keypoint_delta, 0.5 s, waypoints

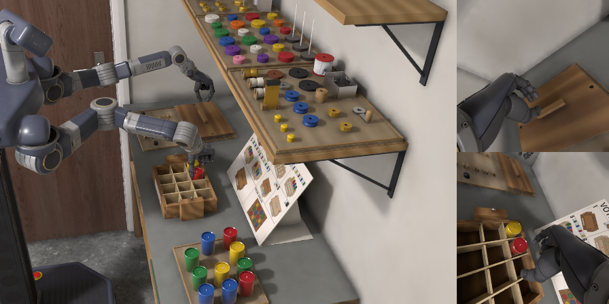R -50 1087 1497, 0 100 0, 47 0 88, 42, tips 15 8 125, 15 85 126, 7 44 69, -10 40 61, -22 40 55. L -51 1078 2003, 0 100 0, -94 0 -33, 16, tips 15 -32 124, 23 -63 125, 6 -62 125, -10 -40 66, -21 -39 60. Base. Camera 2026, 3 56 83, 100 -5 0

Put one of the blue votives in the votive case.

R529497309496500495502500503t501500500i500501500m500499506r500500505l500500504 L501499500503501501495501498t500499500i500500500m500501500l500500500 B500500500
